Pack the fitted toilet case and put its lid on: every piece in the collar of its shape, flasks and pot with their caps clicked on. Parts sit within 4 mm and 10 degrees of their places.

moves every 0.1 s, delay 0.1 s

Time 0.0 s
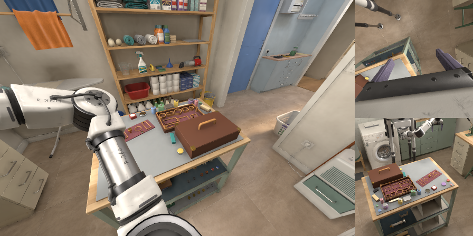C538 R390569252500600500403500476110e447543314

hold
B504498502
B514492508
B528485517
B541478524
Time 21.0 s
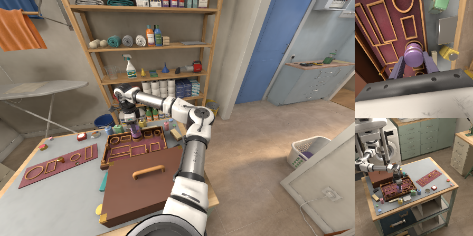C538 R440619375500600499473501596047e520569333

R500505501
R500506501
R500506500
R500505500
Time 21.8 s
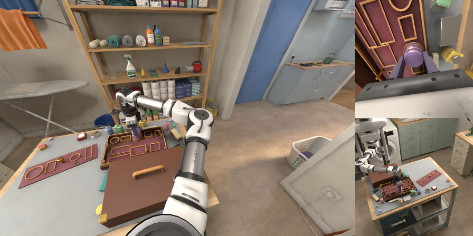C538 R440624376500600499474500597047e520572333

R500505500
R500505499
hold
hold
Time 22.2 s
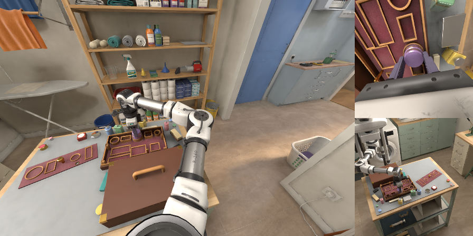C538 R440627375500600499474501597047e520573333

R500500500500500500510
R500500500500500500509
hold
hold
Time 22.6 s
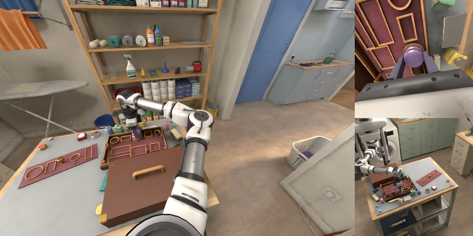C538 R440627375500600499474501597055e520573333

hold
R500493500
R500484501
R494478510
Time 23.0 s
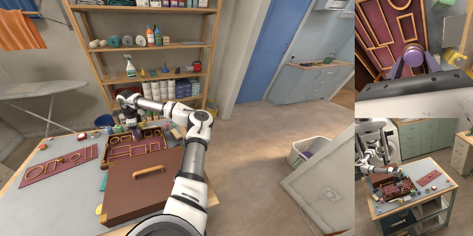C538 R440626375500600499474501597056e520572333

R485478523500501500500
R476485536500502500500
R472495542500502500510
R473509540500502499500
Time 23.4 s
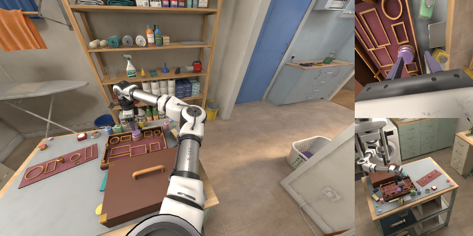C538 R435618384500600499475501597056e511568335

R477520535
R485525524501501500500
R493523513
R498515505501501500500
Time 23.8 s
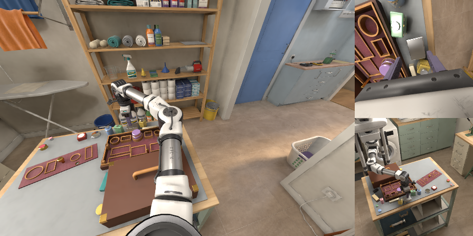C538 R426624397500600498477502597066e492572337

R499507501
hold
hold
R500509500
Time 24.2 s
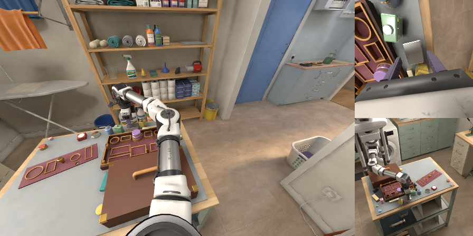C538 R426628398500600499478501598066e491574337

R500519500500501500500
R500523500
R500520500
R500511500
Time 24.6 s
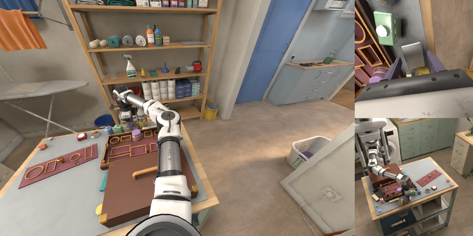C538 R426633398500600499479501598066e491576337

hold
R500500500
R500500500500500500472
hold
hold
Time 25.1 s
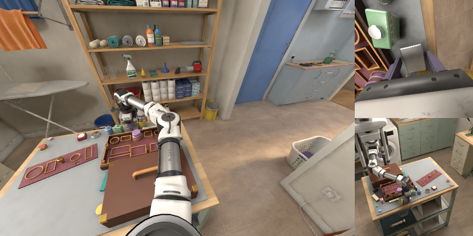C538 R426636398500600499479501598066e491578337

hold
hold
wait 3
R500491500
R500479499
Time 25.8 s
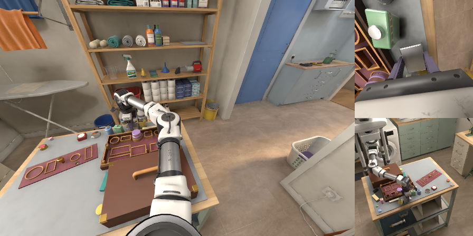C538 R425636398500600499479501598049e491578337

R501464499
R502454497
R504450492500499500500
R507452485
